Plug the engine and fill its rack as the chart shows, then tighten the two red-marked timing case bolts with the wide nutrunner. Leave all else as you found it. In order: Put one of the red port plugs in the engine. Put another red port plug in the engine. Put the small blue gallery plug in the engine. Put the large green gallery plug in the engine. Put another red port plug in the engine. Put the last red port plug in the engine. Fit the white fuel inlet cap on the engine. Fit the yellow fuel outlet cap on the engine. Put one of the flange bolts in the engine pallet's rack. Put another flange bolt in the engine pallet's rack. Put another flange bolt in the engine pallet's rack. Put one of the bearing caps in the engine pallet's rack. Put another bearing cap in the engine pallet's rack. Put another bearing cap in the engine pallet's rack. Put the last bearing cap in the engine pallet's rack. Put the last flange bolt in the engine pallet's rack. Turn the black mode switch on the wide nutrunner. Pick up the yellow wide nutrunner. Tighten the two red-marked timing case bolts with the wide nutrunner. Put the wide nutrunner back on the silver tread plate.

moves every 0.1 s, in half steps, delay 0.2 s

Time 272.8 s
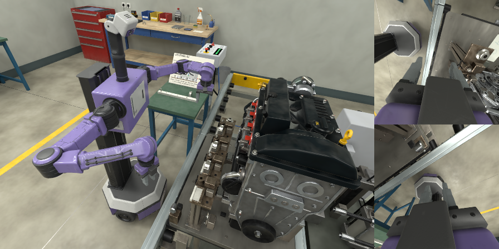C539 R467689382500600500436500423029e384641366 L533664515500600500596500472070e500633585

L501500496
R499502497 L502500494
hold
hold
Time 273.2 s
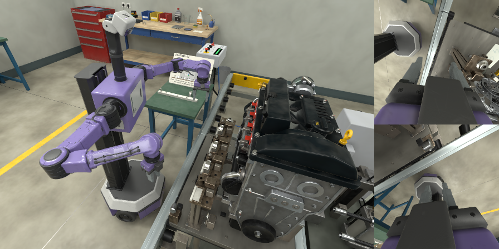C539 R471689386500600500440500420029e390642365 L530664522500600500597500477070e490633592

hold
hold
hold
L502500505500494500500
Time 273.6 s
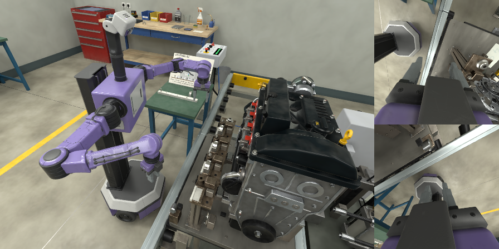C539 R471689386500600500440500420029e390642365 L530664521500600500597500476070e491633591

L506502513500484500500
L512502526500470500500
L518504538500454500500
L524506551500440500500
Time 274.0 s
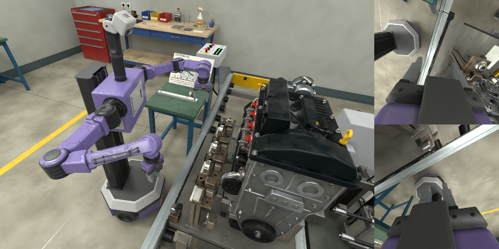C539 R471689386500600500440500420029e390642365 L531664523500600500599500483070e490634592

L527508561500428500500
L527508567500422500500
L527510569500420500500
L526512571500420500500e481522529
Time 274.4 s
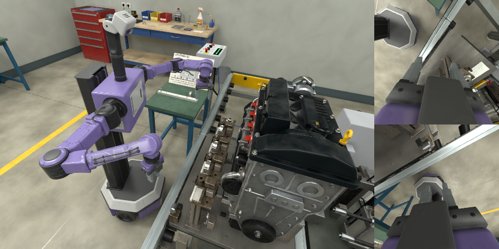C539 R471689386500600500440500420029e390642365 L535665531500600500598500518070e488635596

L525512573500418500503
L523514574500418500500
L520514575503418499500
L518516576502418501500
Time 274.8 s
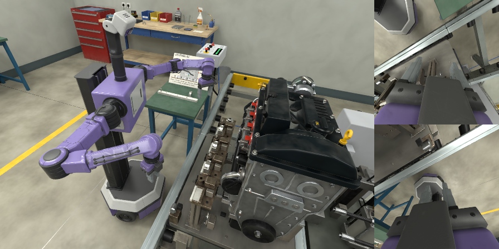C539 R471689386500600500440500420029e390641365 L539667542500600500581500559073e484639601

L516516576502418501500
L516518576500418500500
L513520577501418498500
L511520578501420498500e474524525
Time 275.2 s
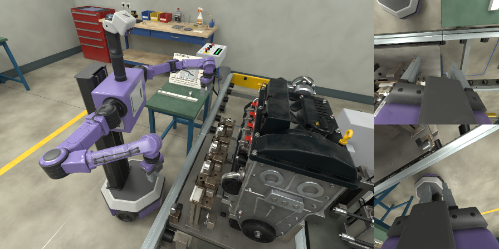C539 R471689386500600500440500420029e390641365 L542670554500600500547500588073e481641605

L508522579500420500500
L506522579500418500500
L506524580500418500500e469508527
L502524579502418501500
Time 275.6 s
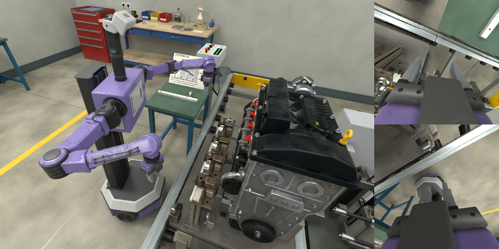C539 R471689386500600500440500420029e390641365 L543673566500600500505500600073e476645610

L499524580502420501500
L497526580502420501500
L497528582500418500500e463502527
L495528581500418500500
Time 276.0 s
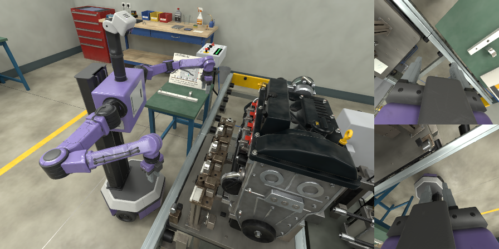C539 R471689386500600500440500420029e390642365 L543677577500600500466500594073e472645613

L493528580500418500500
L488530581500418500500
L487532580500418500500
L484534581500418500500
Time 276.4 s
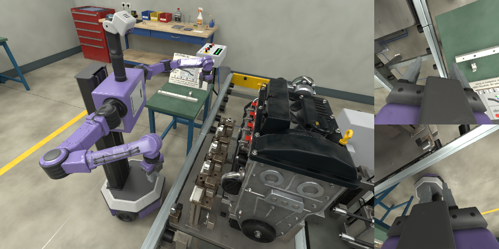C539 R471689386500600500440500420029e390642365 L542682592500600500425500566073e465646618

L482534581500418500500
L480534580502418501500e456486523
L478534581502418501500
L476536581502418501500
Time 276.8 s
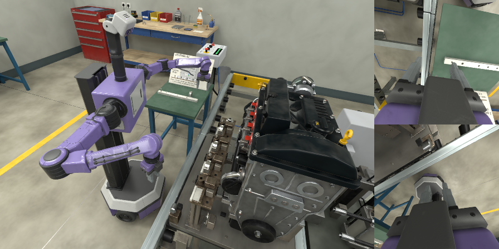C539 R471689386500600500440500420029e390642365 L540687604500600500404500527073e459646621

L474538580500418500500
L472540579500418500500
L470540579501418498500
L466542579501418498500
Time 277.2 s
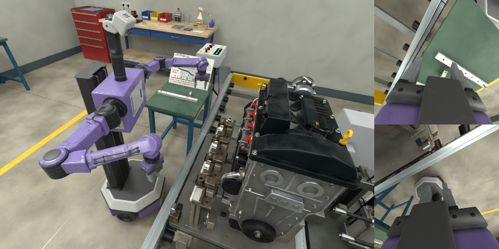C539 R471689386500600500440500420029e390641365 L536693617500600500401499483073e453644624

L465542577500420500500
L463544576500418500500
L461544575500418500500
L458546576500418500500
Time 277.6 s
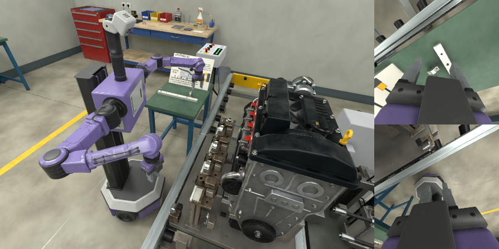C539 R471689386500600500440500420029e390641365 L531699627500600500415500447073e448642626

L457544574500420500500
L459542568500426500500
L462538561500434500500
L469530546500448500500
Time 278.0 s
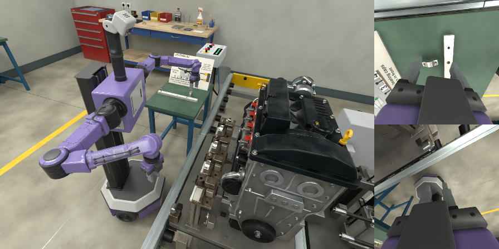C539 R471689386500600500440500420029e390641365 L524707640500600500451500413073e442640627

L477522534500462500500
hold
L495506509502490501500
hold
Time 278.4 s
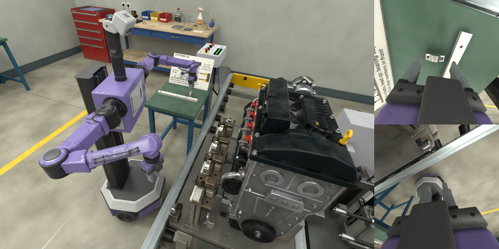C539 R471689386500600500440500420029e390641365 L520711647500600500472500404073e440639628

hold
hold
hold
L500514500
L500530500
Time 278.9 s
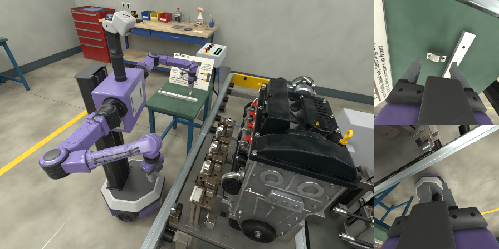C539 R471689386500600500440500420029e390641365 L520711647500600500475500403073e440639628

L498552499
L500564500
L499562502
L499552502
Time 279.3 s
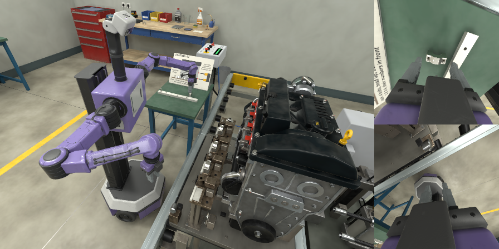C539 R471689386500600500440500420029e390641365 L520718647500600500475500403073e441640627

L498538499
L500528500
hold
L500508500
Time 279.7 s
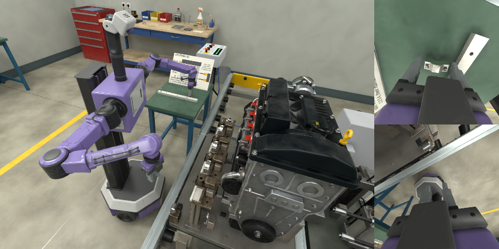C539 R471689386500600500440500420029e390641365 L519725647500600500475500403073e443642627

hold
hold
hold
L500500500500500500460
L500500500500500500460
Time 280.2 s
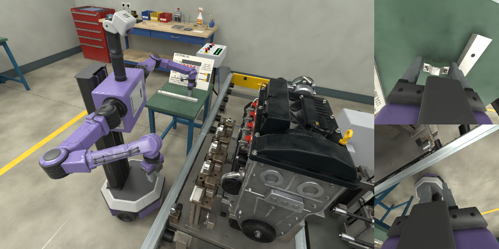C539 R471689386500600500440500420029e390641365 L519726647500600500475500403073e443642627

L500500500500500500460
L500500500500500500490
L500500500500500500490
L500500500500500500490
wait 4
L500486500
L500470500
L501440498
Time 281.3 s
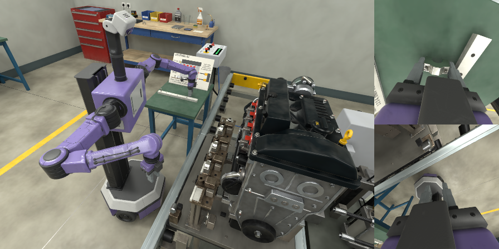C539 R471689386500600500440500420029e390641365 L519726647500600500475500403059e443642627

L500416494500504500500
L497404478500516500500
L495402460500530500500
L491412435500548500500e470468502
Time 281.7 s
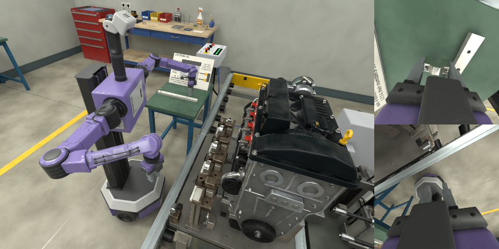C539 R471689386500600500440500420029e390641365 L520717647500600500474500404059e440639628

L488420415499564502500e472466501
L486428402499574502500
L486434395499582502500
L485436397499584502500
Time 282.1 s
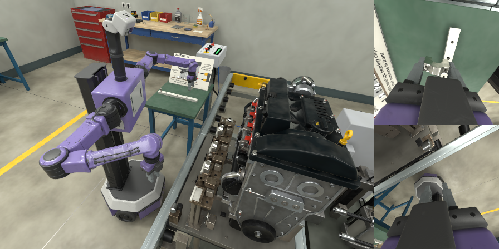C539 R471689386500600500440500420029e390641365 L518703637500600501450501413059e435634628

L486438402500584500500
L485440405498584499500
L486444408497584501500
L486446412499584502500
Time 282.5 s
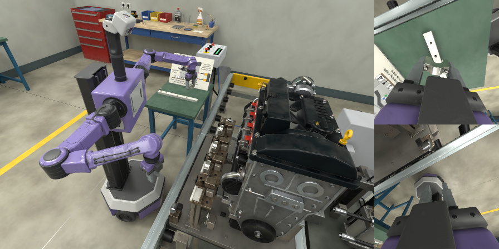C539 R471689386500600500440500420029e390641365 L517694623500600501421501439059e433632628

L488448415499584502500e508510501
L488450419500584500500e510516501
L487450423500582500500e515518501
L488454426500582500500
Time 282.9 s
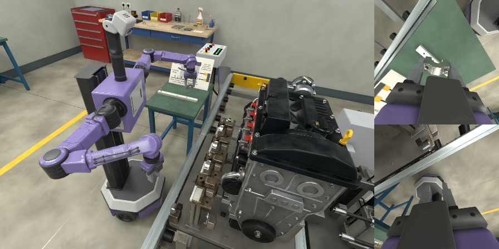C539 R471689386500600500440500420029e390642365 L514685608500600501401500485059e433632628

L489456428499582502500
L492458432499582502500
L495460435500584500500
L497462437498584499500
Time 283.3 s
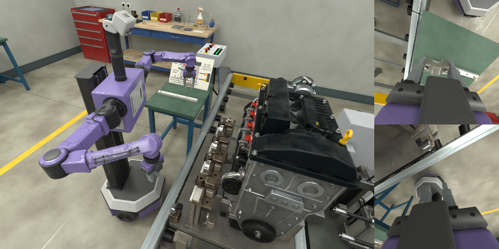C539 R471689386500600500440500420029e390641365 L512677596500600501405500530059e436635628

L498462440498584499500
L500466441499582502500
L501466443500582500500
L505470444500582500500
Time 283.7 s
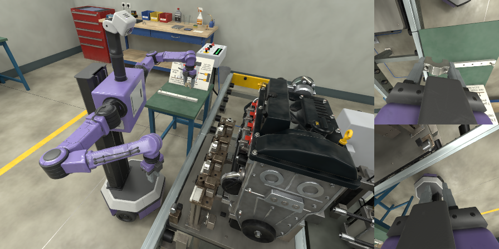C539 R471689386500600500440500420029e390641365 L512672587501600500424500565059e440636627

L507472445500582500500
L509474446500582500500
L510476446500582500500
L514478448500584500500
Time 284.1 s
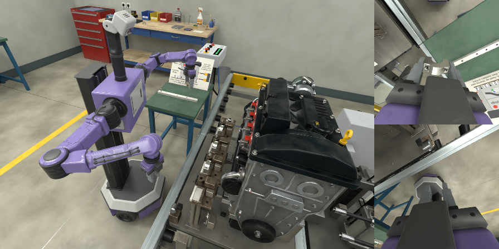C539 R471689386500600500440500420029e390641365 L513667579501600500459500591059e448638626

L516480448500584500500
L519482447500584500500
L521484448500582500500
L525486447498582499500
